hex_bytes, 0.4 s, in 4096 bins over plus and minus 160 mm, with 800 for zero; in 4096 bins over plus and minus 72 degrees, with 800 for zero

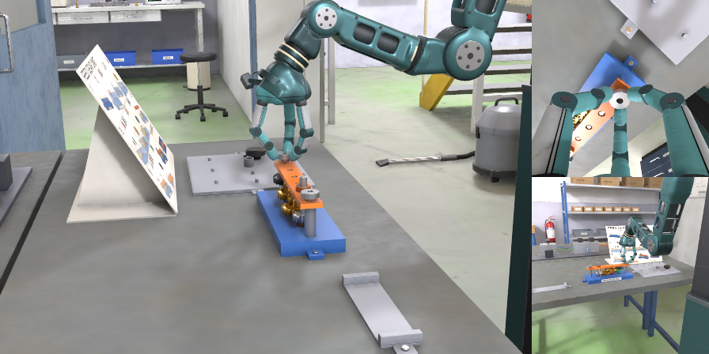R 26 328 1294, 0 100 0, 96 0 29, 22, tips 0 -20 151, 16 9 151, -17 10 151. Camera 429, -1 28 96, 100 2 0

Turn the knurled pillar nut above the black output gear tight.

7FB8068048027FF7A0D6C80077E83489185684275785B84E
